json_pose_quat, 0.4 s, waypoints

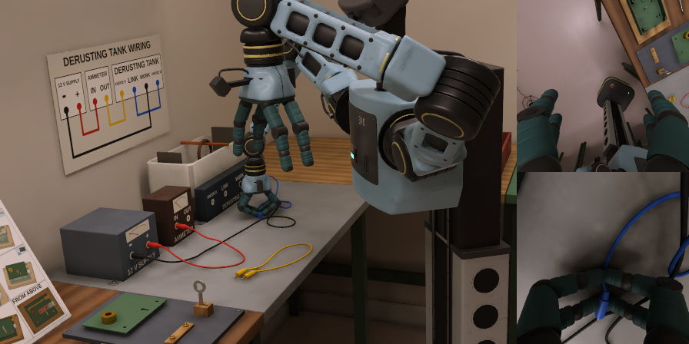R 283 -522 -7, 0 -1 -100, -100 -9 0, 0, tips 19 -4 110, 19 8 110, -19 13 109, -19 -12 108. L 362 360 408, 0 0 -100, 43 -90 0, 112, tips 19 66 131, 19 -66 131, -19 -66 131, -19 66 131. Base. Camera 506 1359 664, -12 -96 -27, -99 14 -7
{"right": {"position": [0.283, -0.522, -0.007], "rotation": [0.001, 0.737, -0.675, 0.004], "gripper": 0.000, "thumb": [0.019, -0.004, 0.110], "index": [0.019, 0.008, 0.110], "middle": [-0.019, 0.013, 0.109], "ring": [-0.019, -0.012, 0.108]}, "left": {"position": [0.362, 0.360, 0.408], "rotation": [0.001, -0.976, -0.219, 0.001], "gripper": 0.112, "thumb": [0.019, 0.066, 0.131], "index": [0.019, -0.066, 0.131], "middle": [-0.019, -0.066, 0.131], "ring": [-0.019, 0.066, 0.131]}, "base": [0.000, 0.000, 0.000]}

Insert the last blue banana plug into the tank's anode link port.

{"right": {"position": [0.283, -0.522, 0.025], "rotation": [0.000, 0.737, -0.676, 0.002], "gripper": 0.001, "thumb": [0.019, 0.001, 0.107], "index": [0.019, 0.000, 0.104], "middle": [-0.019, 0.008, 0.106], "ring": [-0.019, -0.007, 0.106]}, "left": {"position": [0.362, 0.359, 0.408], "rotation": [0.002, -0.976, -0.219, 0.001]}}
